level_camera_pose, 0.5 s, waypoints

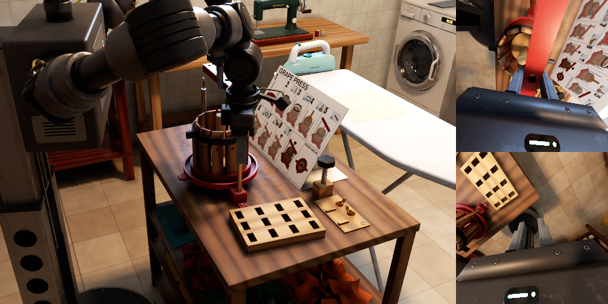R 34 532 916, 0 100 0, -1 0 -100, 25. L 2 549 1372, 0 100 0, 91 0 41, 32. Base. Camera 1681, 0 50 87, 100 -1 0
R509633479500600500499500400025 L501637593500600500591500541032 B500500500

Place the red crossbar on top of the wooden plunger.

R508633479500600500499500400025 L496637588500600500591500541001
